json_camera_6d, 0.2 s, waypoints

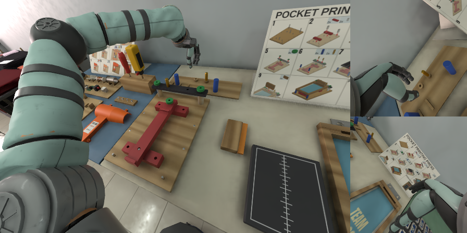R 481 -2 129, 16 67 72, 26 -74 63, 81, tips 13 -10 103, 18 89 104, 3 90 105. L 77 -228 568, 15 66 74, -57 67 -48, 24, tips 12 -21 105, 20 -57 105, 6 -58 105. Base. Head 36 35. Camera 1252, -16 -67 -72
{"right": {"position": [0.481, -0.002, 0.129], "rotation": [-0.952, -0.089, 0.292, 0.260, -0.736, 0.625], "gripper": 0.081, "thumb": [0.013, -0.010, 0.103], "index": [0.018, 0.089, 0.104], "middle": [0.003, 0.090, 0.105]}, "left": {"position": [0.077, -0.228, 0.568], "rotation": [0.811, 0.348, -0.471, -0.567, 0.666, -0.484], "gripper": 0.024, "thumb": [0.012, -0.021, 0.105], "index": [0.020, -0.057, 0.105], "middle": [0.006, -0.058, 0.105]}, "base": [0.000, 0.000, 0.000], "head": [0.632, 0.604]}

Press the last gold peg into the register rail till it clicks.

{"right": {"position": [0.481, -0.002, 0.130], "rotation": [-0.953, -0.090, 0.290, 0.260, -0.736, 0.625], "gripper": 0.081, "thumb": [0.013, -0.010, 0.103], "index": [0.018, 0.089, 0.104], "middle": [0.003, 0.090, 0.105]}, "left": {"position": [0.120, -0.236, 0.592], "rotation": [0.809, 0.339, -0.480, -0.568, 0.664, -0.487], "gripper": 0.025, "thumb": [0.012, -0.020, 0.105], "index": [0.020, -0.057, 0.105], "middle": [0.006, -0.058, 0.105]}, "base": [0.000, 0.000, 0.000], "head": [0.632, 0.604]}
